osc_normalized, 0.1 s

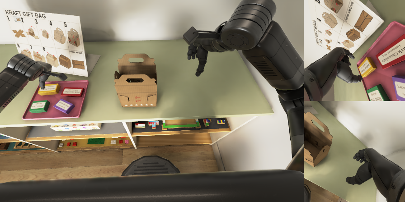R 431 -171 1052, 0 1 -100, 100 10 0, 70, tips 15 4 124, 21 89 125, 4 90 125, -12 90 121, -27 92 108. L 519 500 891, -3 51 -86, -100 -5 1, 44, tips 15 -6 125, 15 -87 125, 6 -44 75, -10 -40 66, -22 -39 59. Base. Head -2 57. Camera 74 -1 1389, 52 -2 -85, -4 -100 0

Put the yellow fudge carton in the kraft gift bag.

[0.000, 0.000, 0.000, 0.000, 0.000, 0.000, -0.46, 0.000, 0.000, 0.000, 0.000, 0.000, 0.000, 0.000, 0.000, 0.000, 0.000, 0.000, 0.000, 0.000, 0.000, 0.000, 0.000, 0.000, 0.000, 0.000, 0.000, 0.000, 0.08, 0.000, 0.000, 0.000, 0.000, 0.000, 0.000, 0.000, 0.000, 0.000, 0.000, 0.000, 0.000, 0.000, 0.000, 0.000, 0.000, 0.000, 0.000, 0.000, 0.000]
